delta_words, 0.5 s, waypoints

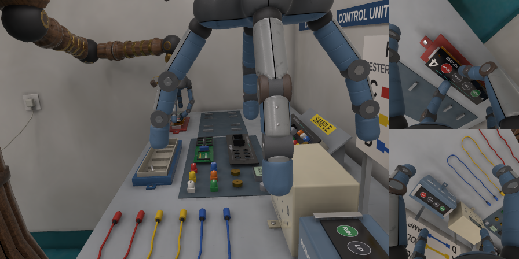R 63 98 321, 0 100 0, 8 0 100, 195, tips 0 -110 179, 109 0 179, 0 109 179, -109 0 179. L -92 296 1297, 0 100 0, -100 0 5, 31, tips 0 26 179, 132 0 168, 0 -25 179, -131 0 168. Base. Camera 351, -2 28 96, 100 7 0

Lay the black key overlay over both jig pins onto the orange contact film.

R right 0t500500500 L down 10 close 16t500496498i500500500m500505498r500500500 B500500500
